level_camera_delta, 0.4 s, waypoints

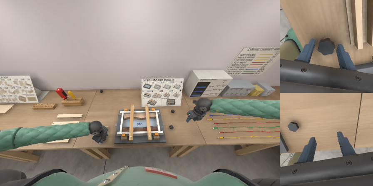R 410 691 361, 0 100 0, 99 0 16, 50. L -296 813 263, 0 100 0, 45 0 89, 51. Base. Head 0 46. Camera 832, 0 72 69, 100 0 0

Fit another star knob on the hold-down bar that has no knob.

R500500500 L499502500500500500460 E500499
